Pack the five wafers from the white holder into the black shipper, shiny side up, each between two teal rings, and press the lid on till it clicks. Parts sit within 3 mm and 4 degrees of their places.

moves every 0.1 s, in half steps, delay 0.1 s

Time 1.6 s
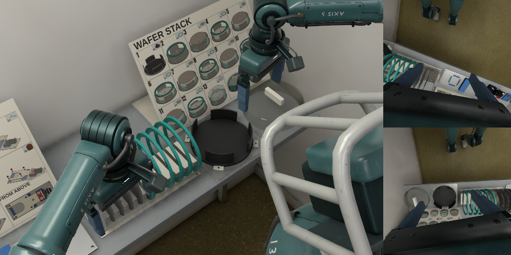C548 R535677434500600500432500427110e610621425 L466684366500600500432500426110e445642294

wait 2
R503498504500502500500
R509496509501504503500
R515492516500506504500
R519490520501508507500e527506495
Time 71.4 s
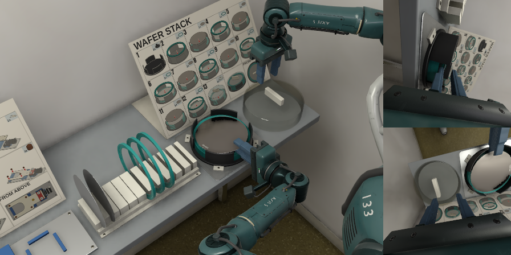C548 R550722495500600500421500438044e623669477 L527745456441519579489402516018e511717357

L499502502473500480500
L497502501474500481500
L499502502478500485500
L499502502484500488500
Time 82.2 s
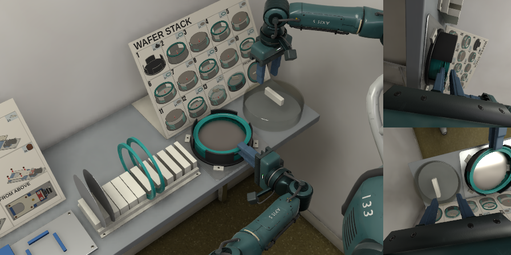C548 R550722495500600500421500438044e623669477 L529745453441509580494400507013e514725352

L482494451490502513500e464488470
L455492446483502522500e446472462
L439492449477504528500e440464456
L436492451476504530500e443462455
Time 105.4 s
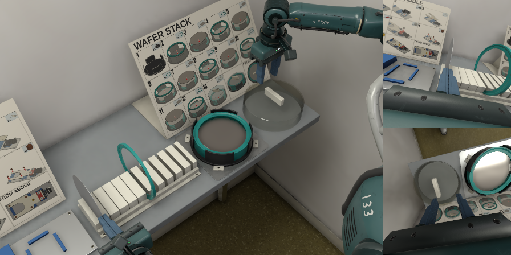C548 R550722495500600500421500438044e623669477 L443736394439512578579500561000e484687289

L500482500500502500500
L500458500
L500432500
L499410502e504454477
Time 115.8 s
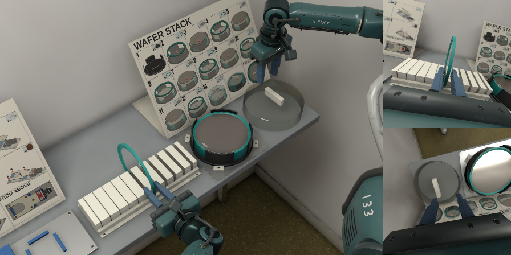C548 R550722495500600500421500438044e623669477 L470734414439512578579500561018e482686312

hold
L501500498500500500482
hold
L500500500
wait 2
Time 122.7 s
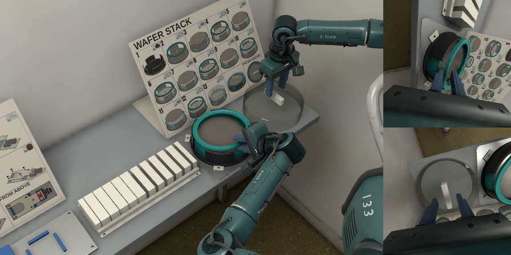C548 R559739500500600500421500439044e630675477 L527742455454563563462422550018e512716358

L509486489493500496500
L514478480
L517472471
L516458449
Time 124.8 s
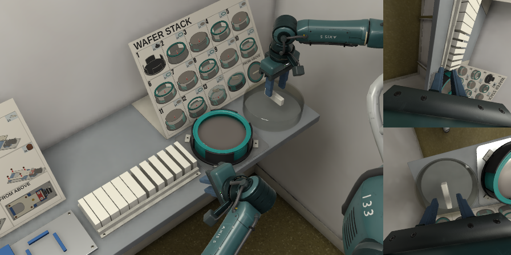C548 R559739500500600500421500439044e630675477 L504731413455566560460425553018e490713318

R500532500
R500532500
R500524500
R500516500
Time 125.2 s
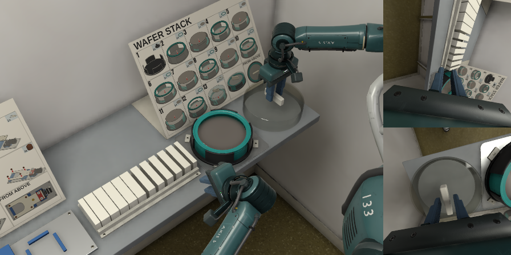C548 R559745500500600500421500439030e630678477 L504731413455566560460425553018e490713318

R500508500
hold
hold
R502500501500500500470
hold
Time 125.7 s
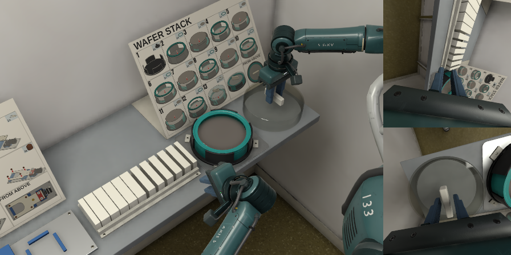C548 R559747500500600500421500439030e629678477 L504731413455566560460425553018e490713318

R500500500
Re499490502
hold
hold
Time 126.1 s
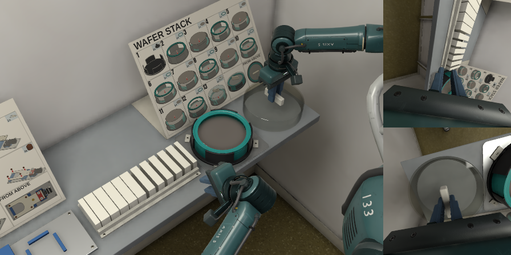C548 R559747500500600500421500439014e629678477 L504731413455566560460425553018e490713318

R500498500
R500490500
R500478500
R500456500
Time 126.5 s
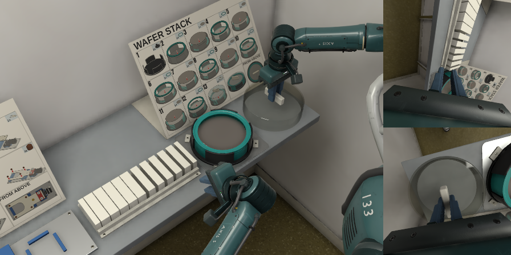C548 R559746500500600500421500439013e629677477 L504731413455566560460425553018e490713318

R498438496
R486424488
R470422476
R447444460
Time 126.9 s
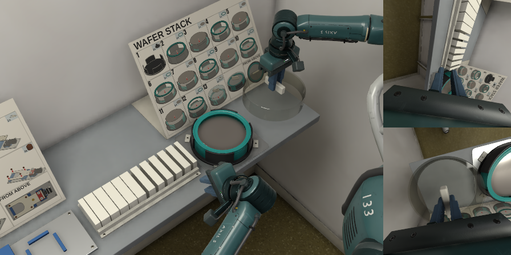C548 R557732498500600500421500439013e630673477 L504731413455566560460425553018e490713318

R430472446
R420492438
R419502437
R419504437
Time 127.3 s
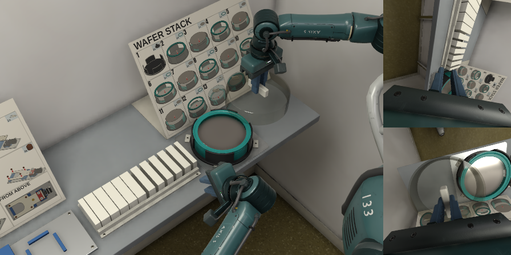C548 R542726486500600500421500439013e618670476 L504731413455566560460425553018e490713318

R419504440e424496479
R428502445e432492477
R436502451
R449506461
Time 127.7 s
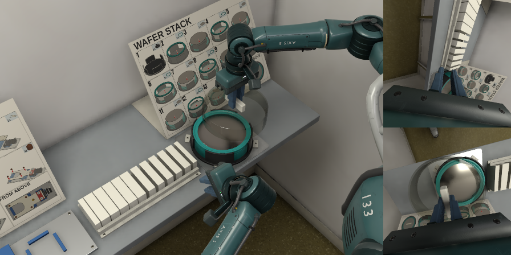C548 R525727474500600500421500439013e602669472 L504731413455566560460425553018e490713318

R461510471
R478512483
R491512492
hold
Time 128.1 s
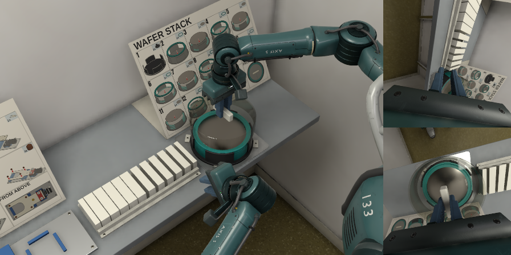C548 R518729468500600500421500439013e593670468 L504731413455566560460425553018e490713318

R500502500
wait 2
R501504498
R501510498
R501516498
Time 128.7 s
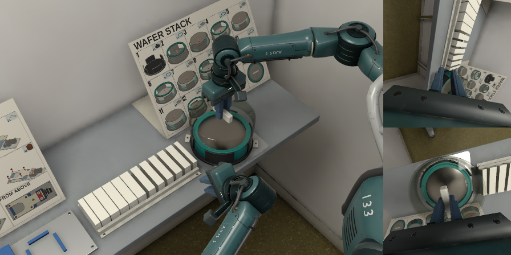C548 R518730468500600500421500439013e593671468 L504731413455566560460425553018e490713318

R500520500
R500522500
R500526500
R500534500
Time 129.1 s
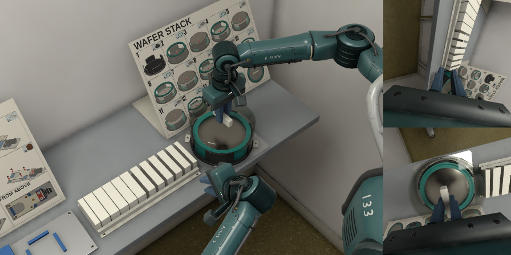C548 R518735468500600500421500439013e593673468 L504731413455566560460425553018e490713318

R500540500
R498536499
R500530500
R500524500
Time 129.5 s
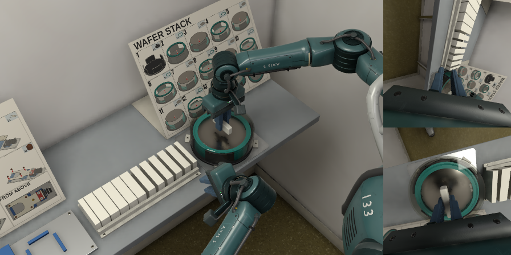C548 R518743468500600500421500439013e593677468 L504731413455566560460425553018e490713318

R500524500
R500530500
R500534500
hold
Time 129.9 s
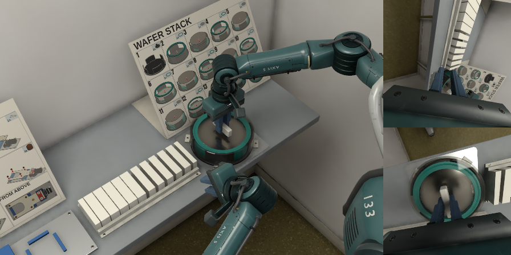C548 R518744468500600501421500439013e592678468 L505730413455566560461425553018e490713318

hold
R500520500
R500508500
R500502500
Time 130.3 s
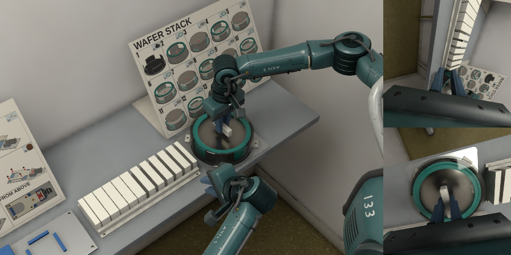C548 R518744468500600501421500439013e592678468 L505731413455566560460425553018e490713318

R500496500
R500494500
hold
hold
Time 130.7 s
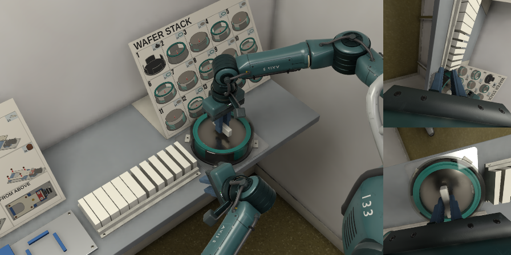C548 R518744468500600501421500439013e593678468 L504731413455566560460425553018e490713318

R498496499500500500540
R498496499500500500540
R501498498500500500540
R502500501500500500534
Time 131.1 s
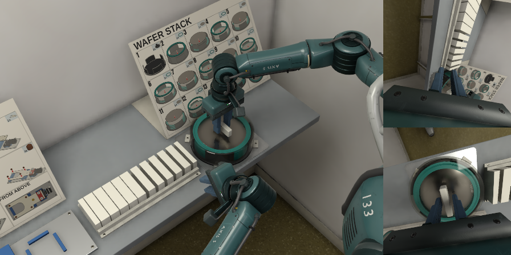C548 R518743468500600500421500439030e592677468 L504731413455566560460425553018e490713318

hold
R500500500
hold
hold
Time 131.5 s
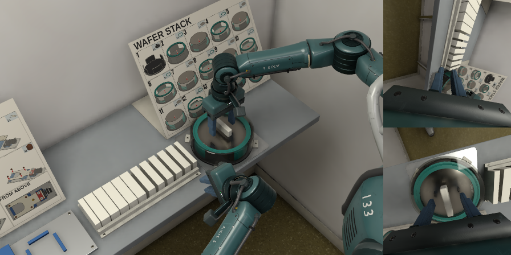C548 R518743468500600500421500439060e593677468 L504731413455566560460425553018e490713318

hold
R500494500
R500482500
R500462500
R504444498
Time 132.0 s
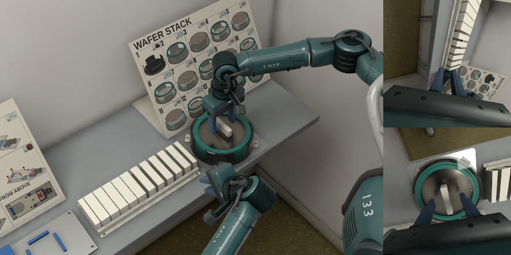C548 R518741468500600500421500439060e593677468 L504731413455566560460425553018e490713318

R514432492
R526426487
R543432477
R556444467e548466516
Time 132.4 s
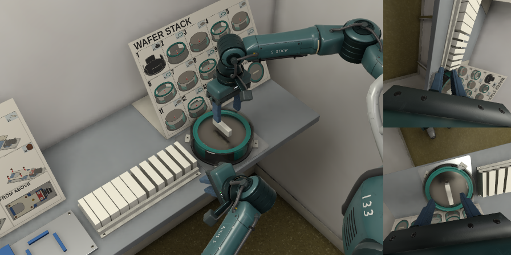C548 R522726466500600500421500439060e596670470 L504731413455566560460425553018e490713318

R557458468
R547470474
R533480482
R520488489
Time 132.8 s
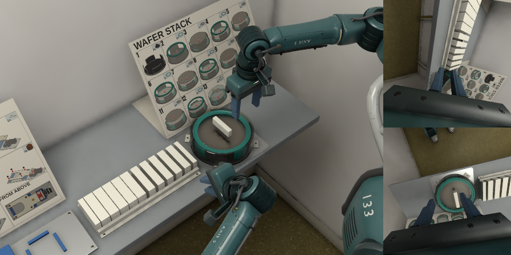C548 R533717459499600501421500439060e606665473 L504731413455566560460425553018e490713318

R510494494
hold
hold
hold
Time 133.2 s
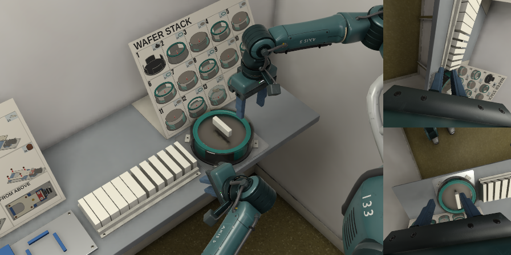C548 R535716458500600500421500439060e609664473 L504731413455566560460425553018e490713318

hold
hold
hold
hold
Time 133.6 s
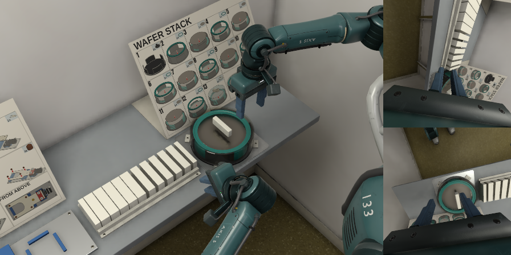C548 R535716458500600500421500439060e609664473 L504731413455566560460425553018e490713318

hold
hold
hold
hold
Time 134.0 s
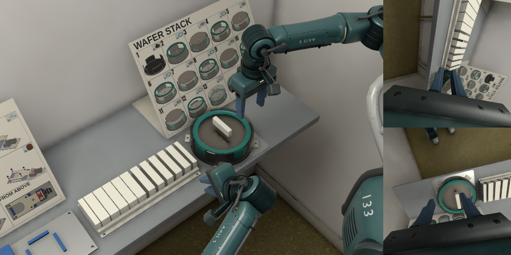C548 R535716458500600500421500439060e609664473 L504731413455566560460425553018e490713318

done
